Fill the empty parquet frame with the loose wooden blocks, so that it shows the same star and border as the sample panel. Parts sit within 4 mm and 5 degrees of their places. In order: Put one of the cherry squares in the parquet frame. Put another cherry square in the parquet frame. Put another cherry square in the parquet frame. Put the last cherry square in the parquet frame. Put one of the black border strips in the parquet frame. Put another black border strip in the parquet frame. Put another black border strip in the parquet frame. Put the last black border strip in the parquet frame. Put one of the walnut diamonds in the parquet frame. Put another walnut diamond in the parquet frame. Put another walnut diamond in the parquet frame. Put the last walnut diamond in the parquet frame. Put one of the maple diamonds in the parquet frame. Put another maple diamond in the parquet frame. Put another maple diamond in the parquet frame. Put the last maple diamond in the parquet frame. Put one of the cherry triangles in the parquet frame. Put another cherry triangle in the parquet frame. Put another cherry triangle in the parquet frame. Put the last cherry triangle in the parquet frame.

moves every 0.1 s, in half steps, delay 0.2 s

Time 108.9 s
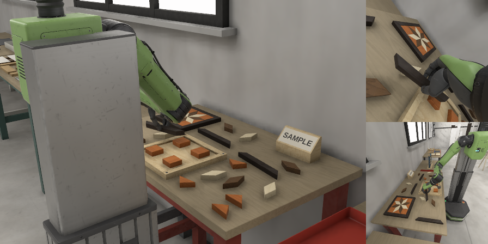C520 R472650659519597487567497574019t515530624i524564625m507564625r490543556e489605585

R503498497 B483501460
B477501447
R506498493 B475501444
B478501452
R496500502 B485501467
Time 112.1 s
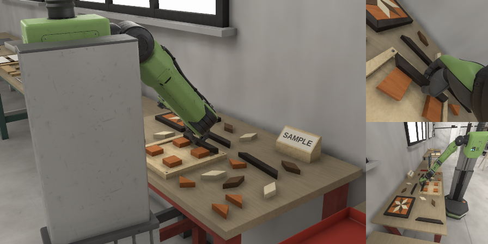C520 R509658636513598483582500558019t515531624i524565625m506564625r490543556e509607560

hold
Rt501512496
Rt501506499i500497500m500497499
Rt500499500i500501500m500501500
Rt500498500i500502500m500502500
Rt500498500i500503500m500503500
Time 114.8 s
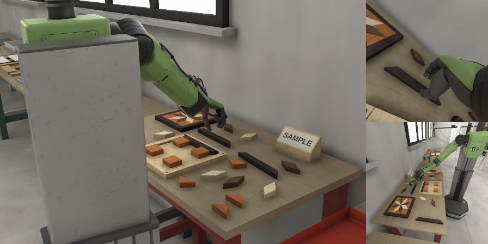C520 R528654662510599490584497554037t515521624i524573625m506573625r490540566e503597579

hold
R500510500501500502500
R500522500
R500530500500500504500
R499534498500500504500
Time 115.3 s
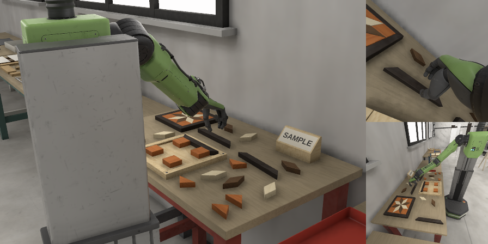C520 R528655662509599490584497554037t515521624i524573625m506573625r490540566e503598579

R499530498
R500522500501500502500
R500510500501500502500
hold
hold
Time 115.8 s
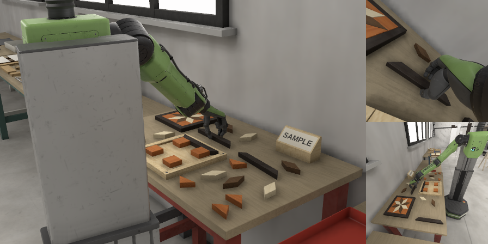C520 R528663662506599491584500554037t515521624i524573625m506573625r490540566e501598580

R500500500t500504500i500495500m500496500
Rt500511500i500488500m500488500
Rt500511500i500488500m500488500
Rt500502500i499498500m500499500
Rt501505499i499499499m500500499r500501498
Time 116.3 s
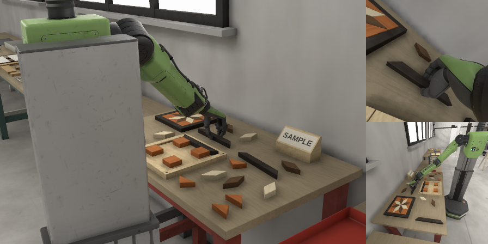C520 R528663662506599491584500554021t515528624i524564626m506564626r490540566e501598580

Rt501512496i499497498m500498497r500500497
Rt502513496i499494498m500495497
Rt501513497i499492498m500493498r500500497
Rt501512497i499491498r500500497
hold
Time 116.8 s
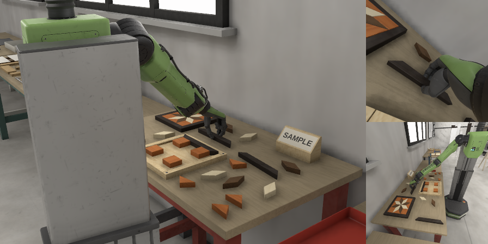C520 R528663662506599491584500554019t515531623i523565625m506565624r490540563e501598580

Rt501513496r500500497
R500498500
R500492500
R500482500501500497500r500501498
R500472500500500496500
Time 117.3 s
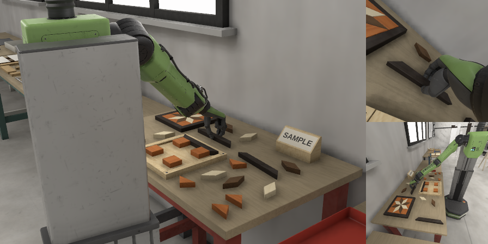C520 R528662662506599491584500554019t515530624i524564625m507564625r490540559e501598580

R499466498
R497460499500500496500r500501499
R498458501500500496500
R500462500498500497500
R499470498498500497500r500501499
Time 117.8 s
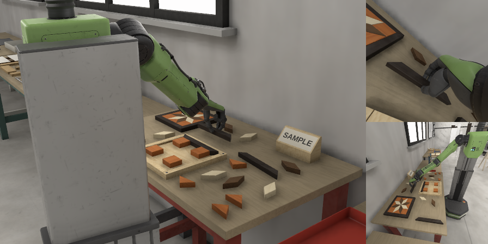C520 R528653662510599491584496554019t515530624i524564625m507564625r490542557e504597578

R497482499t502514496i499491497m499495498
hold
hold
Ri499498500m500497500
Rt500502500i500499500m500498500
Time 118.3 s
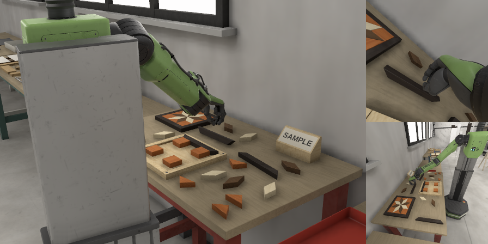C520 R528649662512599490584495554000t516543620i523556623m506558623r490543556e505597578

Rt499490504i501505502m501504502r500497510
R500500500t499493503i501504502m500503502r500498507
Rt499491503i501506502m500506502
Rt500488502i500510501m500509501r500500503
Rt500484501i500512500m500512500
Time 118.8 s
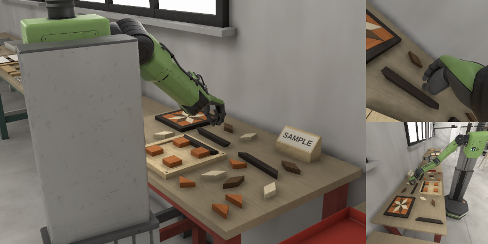C520 R528649662512599490584496554009t515537623i524560625m506560625r490541563e505597578

Ri500510500m500510500
Rr500500501
hold
Ri500501500
R499502498
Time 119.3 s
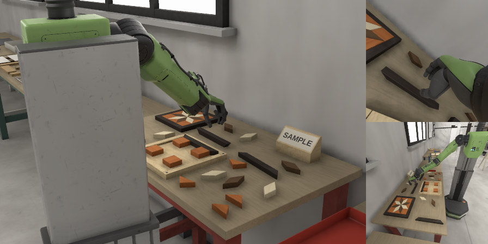C520 R528649662512599490584496554037t515521624i524573625m506573625r490540566e505597578

R493514497501500502500
R487528494500502504500
R486542492501502506500
R487548494501502506500
R492544495501502506500
R497530499
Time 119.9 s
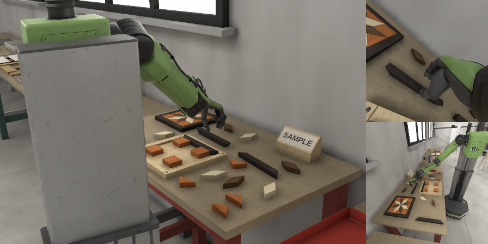C520 R525656661508599490585498553037t515521624i524573625m506573625r490540566e503599578

R495514499501500502500
R490502495
R489492493497500499500
R490486495
R488486496
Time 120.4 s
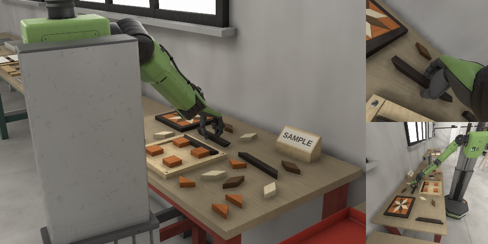C520 R523662659506599491585500552037t515521624i524573625m506573625r490540566e502600577

R486488492499500498500
R485490490
R485494490
R486496492
R486498492
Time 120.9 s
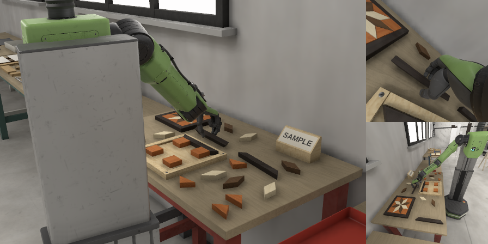C520 R520658657507599490585500552038t515521624i524573625m506573625r490540566e502601575

hold
R496500498
hold
hold
R508502505
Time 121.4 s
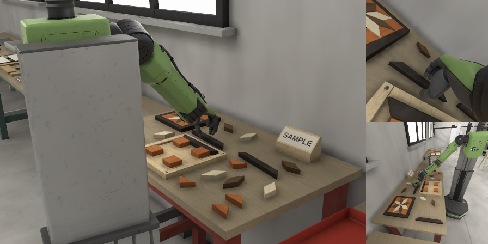C520 R518658656507599490585500552038t515521624i524573625m506573625r490540566e503602574

R515504510503500501500
R515512510
R511520507503500501500
R507522503502500503500
R501518502
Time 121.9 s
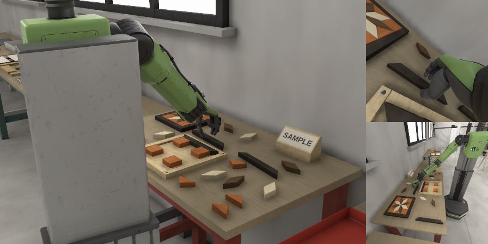C520 R521660658506599491585500552038t515521624i524573625m506573625r490540566e502602575

R500510500
hold
hold
Rt500504500i500496500m500496500
Rt500512500i500488500m500489500
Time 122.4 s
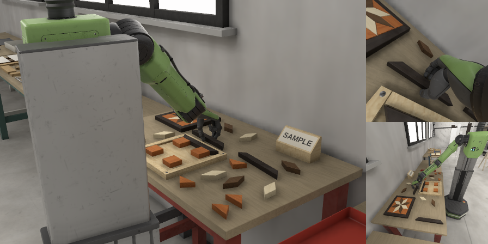C520 R521663658505600491585500552038t515521624i524573625m506573625r490540566e501602575

Ri500488500m500489500
Rt500502500i500499500m500499500
Rt501507498i499498499m500498499r500500499
Rt501514496i499495498m500495498r500500497
Rt501515496i499493498m500493498
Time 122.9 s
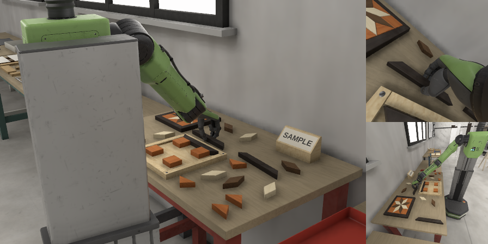C520 R521663658505600491585500552022t515529624i524566625m506566625r490540566e501602575

Ri499492498m500493497r500500497
Ri499492498m500492497r500500497
Rt501514496
Rr500500497
hold
R498492501r500501497
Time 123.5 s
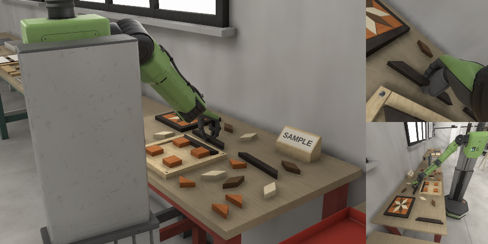C520 R521663658505600491585500552019t515530624i524564625m506564625r490540560e501602575

R498482501501500497500
R500472500
R499468498500500496500r500501499
R497462499500500496500
R497458499500500496500
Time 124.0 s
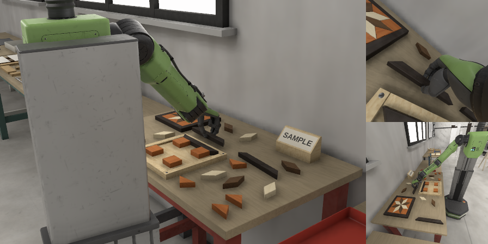C520 R521658658507599492585498552019t515530624i524564625m506564625r490542557e503601575

R500462500498500497500r500501499
R500470500498500497500
R500484500
R499494498
hold
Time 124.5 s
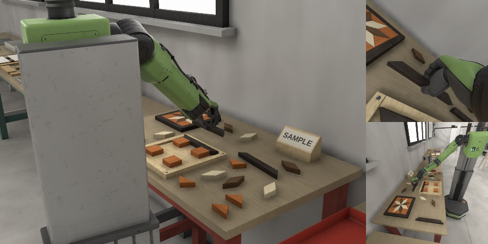C520 R521650658510599491585496552019t515530624i524564625m506564625r490543556e505600575

hold
R500500500 B499500501
B495500510
B488500525
R497498499 B479499542
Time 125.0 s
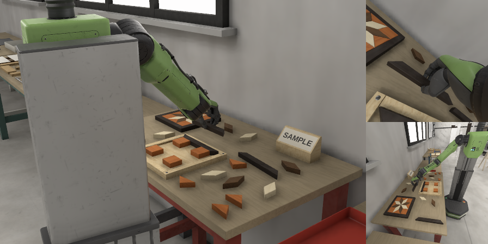C520 R520650658510599491585496553019t515530624i524564625m506564625r490543556e505600575

R496496497 B472499555
B467498563
B466498565
R500500500500498500500 B468498562
B472499553
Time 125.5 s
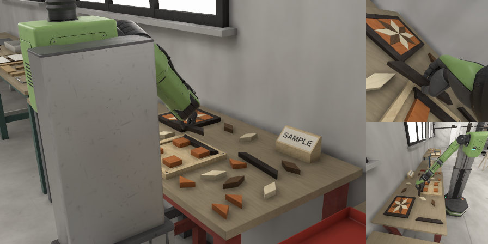C520 R491649659512599493572496569019t515530624i524564625m506564625r490543556e494600575

R499500502500500500500 B479499540
R500500500 B487500524
R500500502
hold
R500502502
